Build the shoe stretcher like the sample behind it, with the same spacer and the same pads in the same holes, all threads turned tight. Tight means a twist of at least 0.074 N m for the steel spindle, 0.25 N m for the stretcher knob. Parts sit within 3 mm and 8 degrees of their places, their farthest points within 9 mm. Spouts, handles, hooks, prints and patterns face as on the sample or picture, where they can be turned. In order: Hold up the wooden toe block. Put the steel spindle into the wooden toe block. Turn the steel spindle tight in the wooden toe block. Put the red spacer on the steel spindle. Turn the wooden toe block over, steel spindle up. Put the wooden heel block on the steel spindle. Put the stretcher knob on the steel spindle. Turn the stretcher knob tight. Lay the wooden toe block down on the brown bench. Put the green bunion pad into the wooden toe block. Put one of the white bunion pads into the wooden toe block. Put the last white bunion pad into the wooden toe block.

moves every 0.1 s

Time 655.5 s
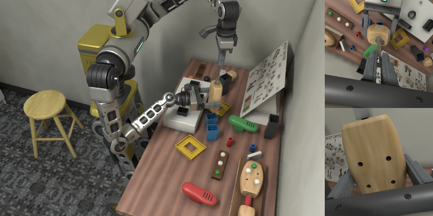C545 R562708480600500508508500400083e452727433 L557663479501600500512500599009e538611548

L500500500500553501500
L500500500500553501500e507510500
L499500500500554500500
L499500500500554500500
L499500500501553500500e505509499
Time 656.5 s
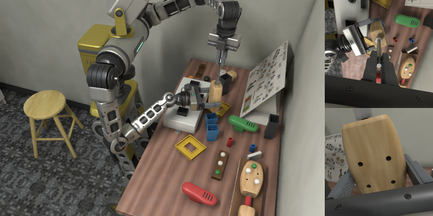C545 R562708480600500508508500400083e452727433 L557663479500600499584500446009e544622549

L500500500501554500500e503507498
L500500500501554499500
L499500500500553499500
L500500500500553500500e502507498
L500500500500554500500
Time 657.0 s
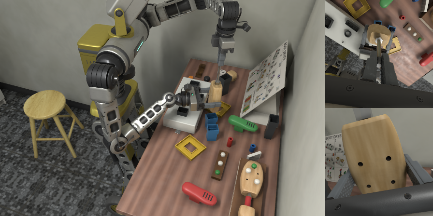C545 R562708480600500508508500400083e452727433 L557663479499600499499499400009e546627548

L500500500500554499500e501501499
L500500500500553499500e499496501
L500500500500553500500
L500500500500542500500
L500500500500520500500e500500500
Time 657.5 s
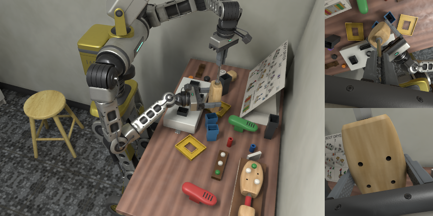C545 R562708480600500508508500400083e452727433 L557663479500600500418500443009e547628548

L499500500500505500500
hold
hold
L500500500500500500511
hold
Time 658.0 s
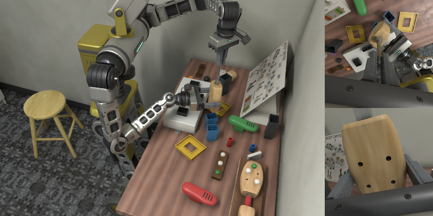C545 R562708480600500508508500400083e452727433 L557663479500600500416500446017e546627548

hold
hold
L500500500500489500500
L500500500500469500500
L500499500500455500500e497493502
